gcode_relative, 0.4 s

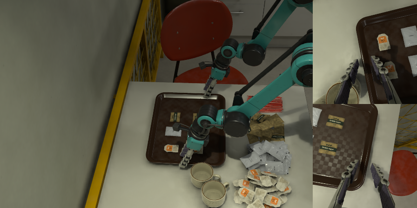R 618 -300 46, 34 0 -94, 0 -100 0, 40. L 696 90 45, 34 0 -94, 0 -100 0, 40. Camera 598 1036 1285, 14 -70 -70, -99 -12 -7

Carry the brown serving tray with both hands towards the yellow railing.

T1 G91 G1 X0.1 Y0.0 Z-7.9
T2 G91 G1 X0.0 Y-0.3 Z-7.3
